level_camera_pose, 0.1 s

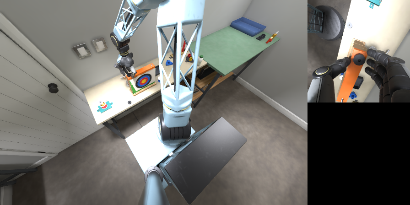R -198 606 618, -2 100 2, -78 -3 63, 46, tips 0 -35 176, 30 31 178, 0 34 178, -30 31 178. Base. Camera 864, 0 87 50, 100 0 0
R450652405498600502422497563046t500500500i500500500m500500500r500500500 B500500500

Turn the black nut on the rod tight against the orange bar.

R450652405498600501411497546030t500510500i500494500m500490500r500493500
